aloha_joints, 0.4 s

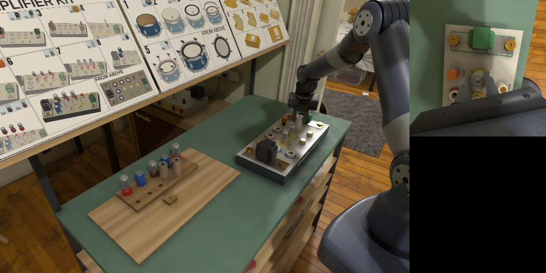R joints 24 50 74 -10 44 -146, 570 -255 103, 15 -19 -97, -78 -62 0, 29. Torso joints 542. Base. Camera -27 611 647, 71 -46 -54, -56 -83 -2
[0.419, 0.874, 1.292, -0.168, 0.766, -2.552, 0.27, 0.542, 0.000, 0.000, 0.000]

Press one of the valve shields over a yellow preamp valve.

[0.417, 0.895, 1.291, -0.173, 0.747, -2.544, 0.16, 0.541, 0.000, 0.000, 0.000]
